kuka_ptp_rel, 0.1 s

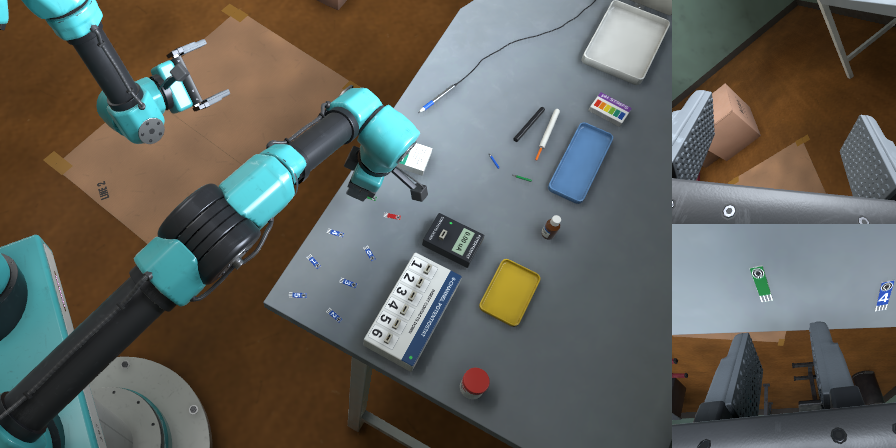R joints -22 75 45 -5 72 70, 759 76 65, -17 18 -97, -70 -72 -1, 38. L joints 11 35 136 7 -78 119, 570 390 150, 95 26 -16, 10 -76 -64, 94. Camera 434 -547 1244, 18 42 -89, 92 -40 0

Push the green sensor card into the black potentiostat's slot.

R: PTP_REL {A1 0.00, A2 0.04, A3 -0.06, A4 0.00, A5 0.03, A6 0.00}
